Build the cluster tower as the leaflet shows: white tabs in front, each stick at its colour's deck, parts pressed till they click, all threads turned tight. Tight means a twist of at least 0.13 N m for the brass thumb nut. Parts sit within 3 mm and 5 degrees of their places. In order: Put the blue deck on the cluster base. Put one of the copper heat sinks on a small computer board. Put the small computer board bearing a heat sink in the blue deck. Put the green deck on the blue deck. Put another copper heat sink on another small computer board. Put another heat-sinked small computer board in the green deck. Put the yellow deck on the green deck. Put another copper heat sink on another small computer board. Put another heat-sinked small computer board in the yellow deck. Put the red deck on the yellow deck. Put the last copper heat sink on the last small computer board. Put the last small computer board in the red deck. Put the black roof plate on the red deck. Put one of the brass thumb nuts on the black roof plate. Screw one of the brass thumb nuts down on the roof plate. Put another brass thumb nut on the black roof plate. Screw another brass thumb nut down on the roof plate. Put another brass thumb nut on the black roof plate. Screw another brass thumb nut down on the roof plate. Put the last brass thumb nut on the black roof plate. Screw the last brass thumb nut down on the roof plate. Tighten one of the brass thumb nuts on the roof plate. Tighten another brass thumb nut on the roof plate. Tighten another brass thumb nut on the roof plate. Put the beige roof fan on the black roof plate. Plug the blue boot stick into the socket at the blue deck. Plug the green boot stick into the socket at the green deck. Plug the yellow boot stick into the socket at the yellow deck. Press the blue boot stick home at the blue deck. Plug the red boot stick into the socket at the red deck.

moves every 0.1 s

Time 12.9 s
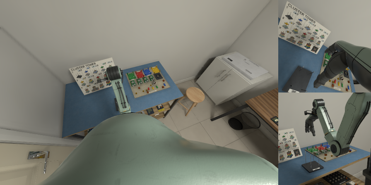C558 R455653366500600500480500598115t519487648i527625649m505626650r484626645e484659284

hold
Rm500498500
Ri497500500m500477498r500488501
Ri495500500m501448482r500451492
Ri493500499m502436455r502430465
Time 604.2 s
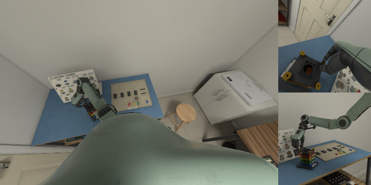C558 R372699337499600500418500443004t520539649i521573651m508552589r487548580e452642295

R501500499499522500500t501511496i502489496m500500496r500500496
R501500499500533500500t501514495i502487495
R500499499500536500500t502513496i502487496m500500496r500500496
R500499499500536500500m500500496r500500497
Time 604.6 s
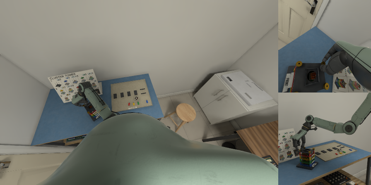C558 R372699337500600500401500487002t518541648i521572650m508552584r487548575e459651286

R500499499500536500500m500500496r500500497
R500499499500535500500m500500496r500501497
R500499499500533501500
R500499499501532500500m500500496r500501497
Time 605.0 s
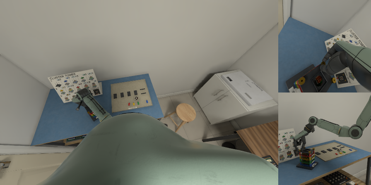C558 R373699337499600499407500538002t518541648i521572650m508552580r487549572e465658275

R500499500501532500500
R499499499500532500500m500501497r500501497
R499499499500532500500
R499499500501532500500
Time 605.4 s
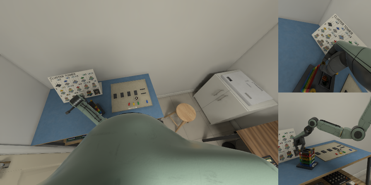C558 R372699337499600499436500576003t518541648i521572650m508553576r486550568e465659269

R499499500501532499500t504513496m500501499r500501499
R499499499500533499500
R499499500500533500500
R499499500500523500500
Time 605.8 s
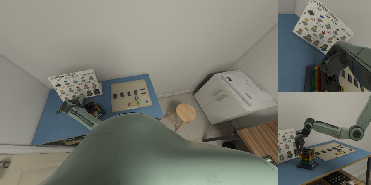C558 R373699337499600500478500597003t519541648i522572650m508554576r486551568e459657267

hold
R499499500501502499500
hold
hold
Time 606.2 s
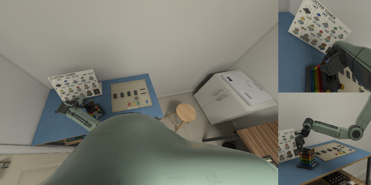C558 R372699337500600500482500598003t519541648i522572650m508554576r486551568e457657267

R499499500499516500500
R499499500499532500500
R499499500500537500500
R499499500500538500500
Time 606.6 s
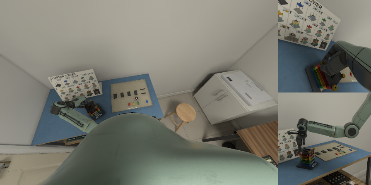C558 R373699337499600500526500597003t519541648i521572650m508554576r486551568e448652269

R499499500500539499500
R499499500500522499500t502507498i501494498
R499499501500490499500t501500500i500499500
R500499501500468500500t501499500i500501500
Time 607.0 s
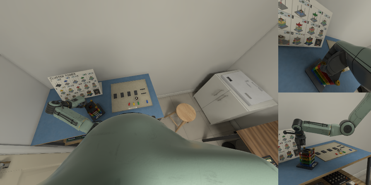C558 R373699337500600500536500593005t519540648i521573650m508554576r486551568e442647271

R501499500500462500500t501499500
R501499500500462500500t500499500i500501500
R500500500500462500500
R501501500500464501500t500497500i500503500
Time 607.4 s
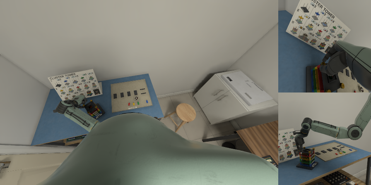C558 R372699337500600500479500598007t520538649i521574650m508554576r486551568e455656268

R501501500500466501500
R501501500500467501500t500498500m500500502r500499502
R501500500500468501500t500499500i499501500m500499506r500499506
R501500500500469501500m500499507r500497508
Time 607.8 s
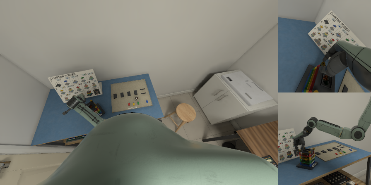C558 R372698337500600500435500576011t520536648i521577650m508553580r487550572e463659268

R500501500500469501500m500497506r500498508
R500501500499469500500m500498505r500499506
R501501500499468500500m500499505
R501500500499468501500m499500503
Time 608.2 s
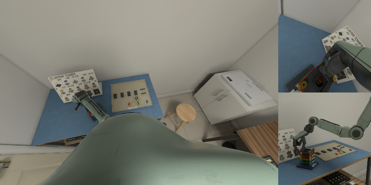C558 R372699337500600501410500543009t520536648i521577650m509551586r487548579e465658273

R501501500499468500500m499500502
R501501500499466500500t499498500m500501502
R500501500499465500500m500501502
R501501500499465500500t499499501i500498500m500501502r500500501
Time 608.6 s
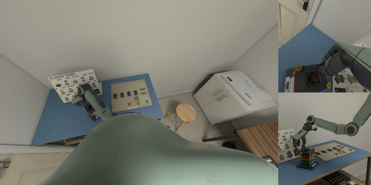C558 R372699337499600501401500486011t520535648i521577650m508552589r487549579e461653283

R500500500499464500500t500504500i501495500
R500500500499462500500i501495500
R501499500499468499500t500505500i501495500
Rt500504500i500499500
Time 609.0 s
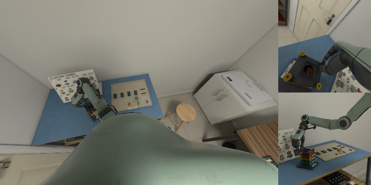C558 R372699337499600501419500442005t520539649i521573651m508552589r487549580e453643294

R501500499499505500500t500501500
R501500499499522500500t500503499i501493498m500500499r500500499
R501500499500533500500t501509497i502488496m500500497r500500496
R500500499500537500500t501513496i502484495m500500496
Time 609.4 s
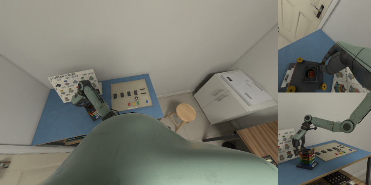C558 R372699337500600500403500474003t519540648i522572650m508552588r487549577e457648289

R500500499500536500500t502512496m500500496r500500496
R501500500500535500500t503513496m500500496r500500497
R501500500500535500500m500500496r500500497
R500499499500533500500m500500496r500500497
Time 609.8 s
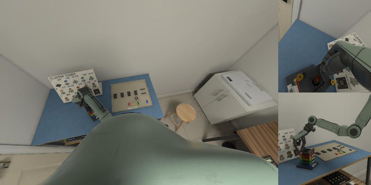C558 R372699337500600499404500526003t519540648i521572650m508552582r487549573e464656277

R500499499500532500500m500500496r500501497
R500500499501532500500
R500500499501532500500m500500496r500501497
R500499499500532500500
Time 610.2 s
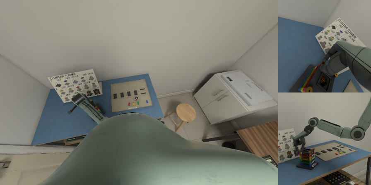C558 R372699337499600499427500568003t519540648i521571650m508553578r487550570e465659270

R500500499500532500500
R500500499500532500500m500502498r500501498
R500499499500533499500
R499500499500533499500
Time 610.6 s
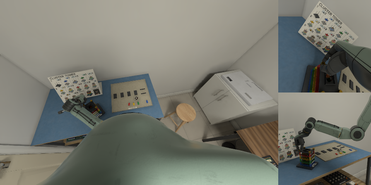C558 R372699337499600499468500595004t519540648i521571650m508554575r486551568e461658267

R499500499500534499500
R499499500500536499500
R499500500500538499500
R499500500500539499500
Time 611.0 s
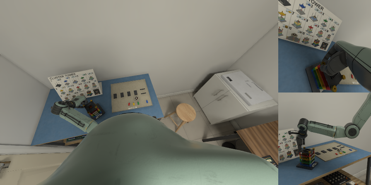C558 R372699337498600500522501598004t519540648i521571650m508555575r486551567e449653269

R499499500500539499500
R499499500500529499500t502509498i502491498r500501500
R499499500500499499500t500502500i500498500r500501500
R499499500500473499500t501500500i500501500r500499500
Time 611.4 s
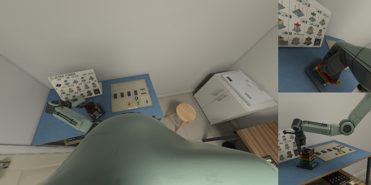C558 R373699337499600500540500592005t518540649i521572651m508555575r486552567e441646271

R501499500500463500500t501499500r500499500
R501500500500461500500i500500499
R500500500500462500500t500499499i500500499
R500500500500464500500t499496499i499503499
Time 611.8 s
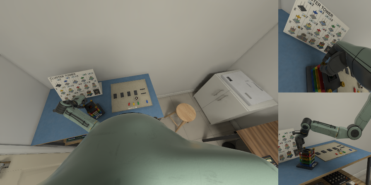C558 R372699337500600500490500600007t519538648i521574650m508555575r486551567e454655268

R500500500500465501500i499504500
R501500500500466501500t500498500i500503500m500500501r500500501
R501500500500467501500m500500502r500499506
R501500500500468501500t501500501m500499505r500497507
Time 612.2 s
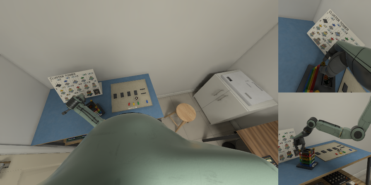C558 R372699337500600500438500578012t519535648i521577650m508554577r487550571e463659268

R500500500500469501500m500499507r500498508
R500501500500469501500m500496508r500499506
R500501500500468500500m500499507r500500504
R500500501499468500500m500500506r500500503
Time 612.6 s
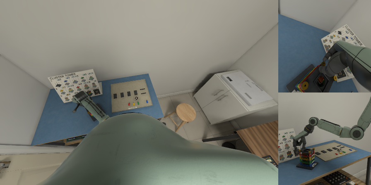C558 R372699337500600501409500541010t522535649i521577650m508551586r487548579e465659272

R500500501499468500500
R501500502499467500500t496499500
R501501501499465500500
R501501501499464500500t498499500
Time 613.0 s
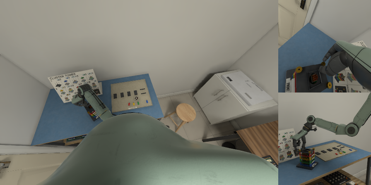C558 R372699337500600501400500497010t519536648i521577650m508552589r487548580e462654282

R501500501499464500500t500503500i500497500
R500499500499463500500t501505500i500496500
R500499500499465500500
R500499500499480500500t500504500i500496500
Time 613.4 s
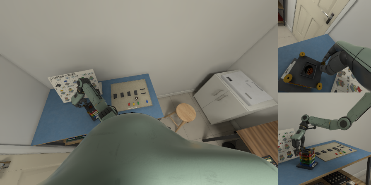C558 R372699337499600500418500443005t520539649i521574650m508552589r487548580e453643294

R500499499499498500500t500499500i500499500
R501500499500517500500t500505499i500495499m500500499r500501499
R501500499500531500500t501510497i502491497m500500496r500500496
R501500499499536500500t501514496i502487496
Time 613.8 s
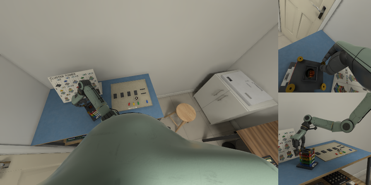C558 R372699337500600500407500464003t519540648i521573650m508552587r487549578e457648290

R500500500500536500500t502513496m500500496r500500496
R500500500500536500500t503513496i502487496m500500496r500500497
R500499499500535500500m500500496r500500497
R500499499500533500500m500500496r500501497
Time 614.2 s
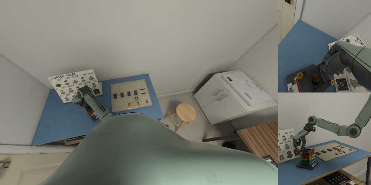C558 R373699337500600499403500523002t519541648i522573650m508552581r487548573e464656278

R499499500501532500500m500500496r500501497
R499500500501532500500
R499499499501532500500m500501497r500501497
R499499499501532500500
